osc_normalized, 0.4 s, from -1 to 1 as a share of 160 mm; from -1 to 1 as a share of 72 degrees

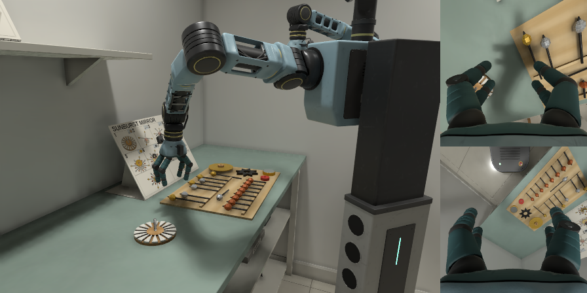R 322 40 443, 0 0 -100, 0 100 0, 112, tips 19 -66 131, 19 66 131, -19 66 131, -19 -66 131. L 274 527 116, 6 3 -100, 36 -93 0, 66, tips 19 39 131, 19 -43 131, -19 -42 131, -19 41 131. Base. Camera -693 732 464, 91 -35 -24, -36 -93 1

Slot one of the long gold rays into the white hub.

[0.000, 0.000, 0.000, 0.000, 0.000, 0.000, -1.00, 0.000, 0.000, 0.000, 0.000, 0.000, 0.000, 0.000, 0.000, 0.000, 0.000, 0.000, 0.000, 0.604, -0.347, -0.147, 0.018, -0.028, 0.186, 0.43, 0.000, -0.071, 0.000, 0.000, 0.085, 0.001, 0.000, 0.087, 0.001, 0.000, -0.084, 0.001, 0.000, 0.000, 0.000]
